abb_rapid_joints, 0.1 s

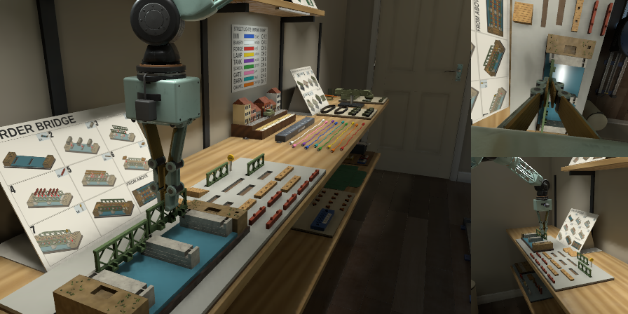R joints -26 56 64 -1 59 117, 930 428 126, 1 -1 -100, -100 1 -1, 5. Torso joints 163. Camera 490 1019 430, 42 -86 -29, -90 -44 0
MoveAbsJ [-25.6,56.3,64.2,-0.7,58.9,116.6], vmax, fine, tool0;
g_MoveTo 4.7;
Set_torso [163.2];

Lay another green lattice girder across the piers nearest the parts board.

MoveAbsJ [-25.5,56.5,64.5,-0.7,58.4,116.5], vmax, fine, tool0;
g_MoveTo 0.0;
